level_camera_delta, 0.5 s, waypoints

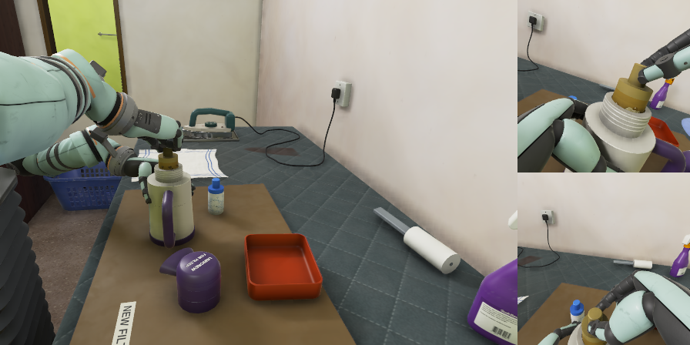R -159 188 550, -6 74 66, 100 0 9, 5, tips 11 27 104, 14 51 105, 6 37 56. L -162 285 555, 55 44 -71, -79 0 -61, 74, tips 13 2 105, 18 -85 105, 4 -84 106. Base. Camera 398, 2 38 92, 100 -5 0

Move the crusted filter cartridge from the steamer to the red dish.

R511436493500500500495t504522492i503479490m500501498 L499501500500500500485t499463498i498523502m500521499 B500500500
